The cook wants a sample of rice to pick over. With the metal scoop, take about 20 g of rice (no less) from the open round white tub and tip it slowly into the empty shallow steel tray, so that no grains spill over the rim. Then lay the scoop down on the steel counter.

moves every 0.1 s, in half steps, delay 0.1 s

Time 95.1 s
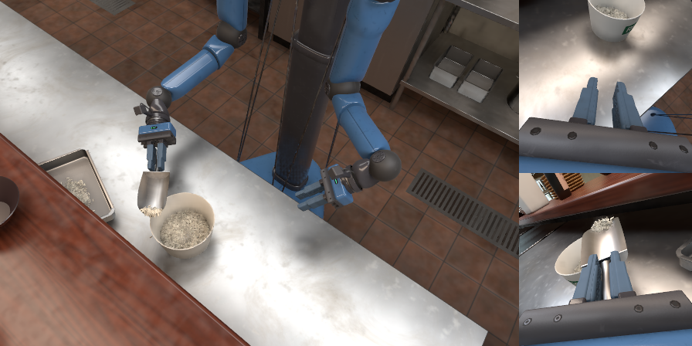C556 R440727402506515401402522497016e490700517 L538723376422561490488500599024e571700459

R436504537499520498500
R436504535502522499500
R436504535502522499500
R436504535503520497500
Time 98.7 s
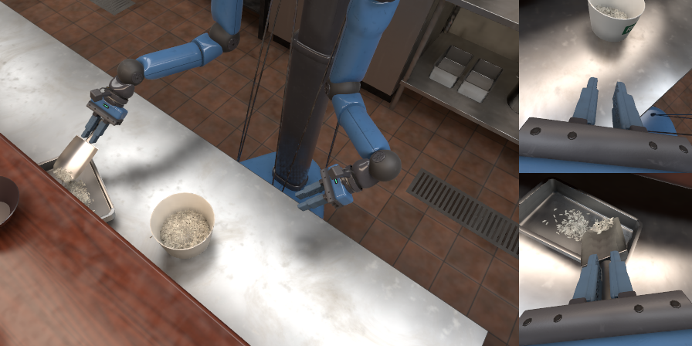C556 R388734430444561443417464543016e484700512 L538723376422561490488500599024e571700459

R502498499517492518500
R502498499515492518500
R501498497512492517500
R500498500511494513500
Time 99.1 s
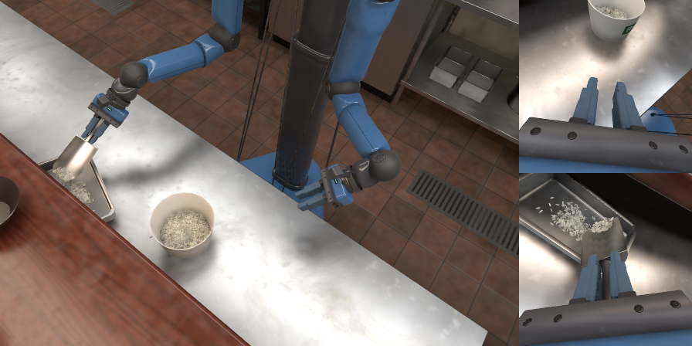C556 R388733429439560447421448532016e484700512 L538723376422561490488500599024e571700459

R500500500507496508500
R502500499504496505500
hold
hold
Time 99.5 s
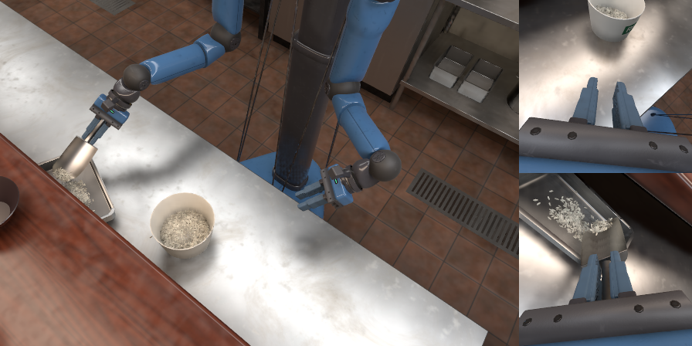C556 R388733429437559449424440525016e485700512 L538723376422561490488500599024e571700459

hold
hold
hold
hold
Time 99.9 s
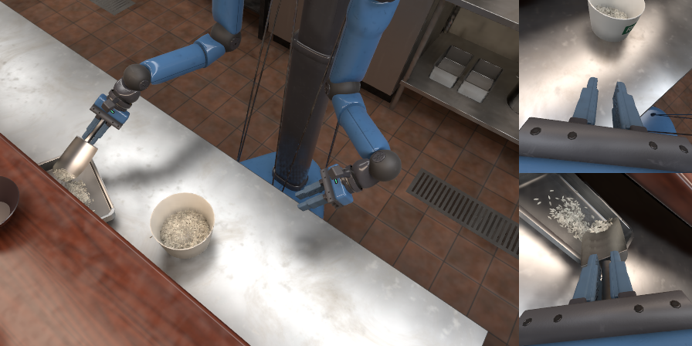C556 R388733429437559448424440525016e485700512 L538723376422561490488500599024e571700459

hold
hold
hold
hold
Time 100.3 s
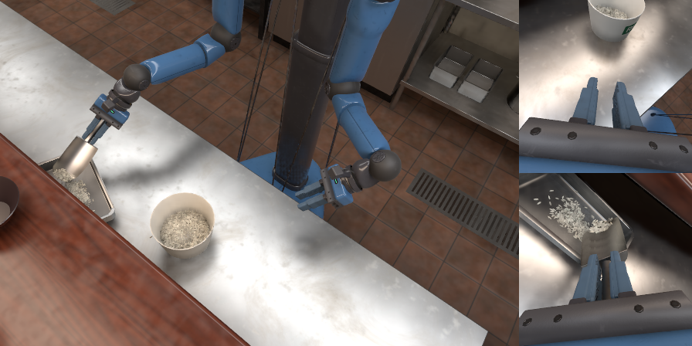C556 R388733429437559448424440525016e485700512 L538723376422561490488500599024e571700459

hold
R500498500501500502500
R500498500502498506500
R500500500506496511500
